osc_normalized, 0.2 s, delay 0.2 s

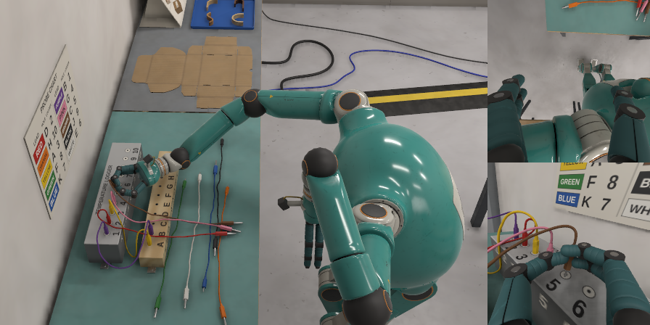R 793 -68 125, 80 60 3, 58 -78 26, 0, tips 0 -8 130, 12 -2 128, -12 10 133. L 224 291 350, 0 0 -100, 0 -100 0, 126, tips 0 75 145, 12 -74 147, -12 -74 147. Base. Camera 348 1209 1449, 3 -73 -69, -100 -4 0

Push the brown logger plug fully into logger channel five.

[0.022, 0.012, -0.004, 0.000, 0.000, 0.000, 1.00, 0.000, 0.000, 0.000, 0.000, 0.000, 0.000, 0.000, 0.000, 0.000, 0.000, 0.000, 0.000, 0.000, 0.000, 0.000, -1.00, 0.000, 0.000, 0.000, 0.000, 0.000, 0.000, 0.000, 0.000, 0.000, 0.000, 0.000, 0.000]
